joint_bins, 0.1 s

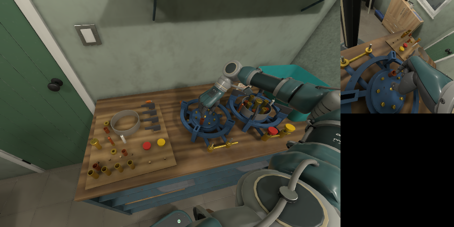R joints 67 85 -74 91 125 -81 -91, 407 -396 113, 0 0 -100, -1 100 0, 15, tips 15 26 124, 15 69 126, 7 44 74, -10 40 66, -22 39 59. Torso joints 726. Base. Head -28 48. Camera 122 -43 586, 59 -31 -75, -47 -88 0

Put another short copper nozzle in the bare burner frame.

129 128 129 131 128 128 131 53 128 126 128 128 129 128 128 128 128 128 128 128 128 128 128 128 128 128 128 128 128
